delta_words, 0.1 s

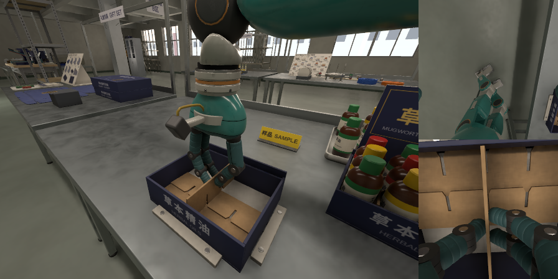R 10 191 233, -1 100 1, -78 -1 62, 0, tips 0 -9 146, 12 8 148, -12 8 148. L -459 -138 140, 0 100 0, 64 0 77, 126, tips 0 75 145, 12 -74 147, -12 -74 147. Base. Head 6 27. Camera 251, 0 45 89, 100 0 0

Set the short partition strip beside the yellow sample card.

R down 1t500515492i500488494m500489494 L right 0 B500500500
